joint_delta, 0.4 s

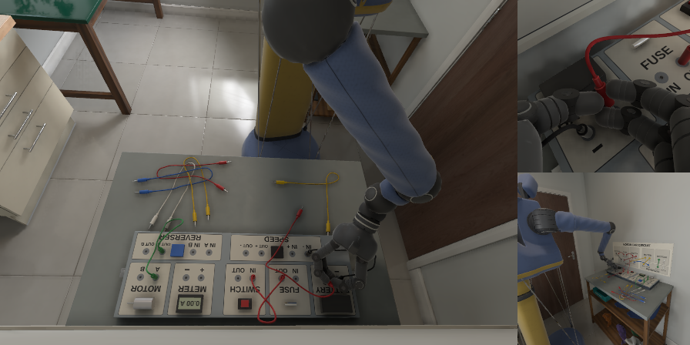R joints 87 12 -132 82 -71 -41 -46, 910 -220 61, 55 -50 -67, -76 -63 -15, 0, tips 0 -12 159, 15 11 161, -15 2 158. Torso joints 862. Base. Camera 961 -482 793, -49 17 -86, 21 97 8

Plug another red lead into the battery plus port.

R498499499498502498499500t500507496i500491496m500499500 B500500500
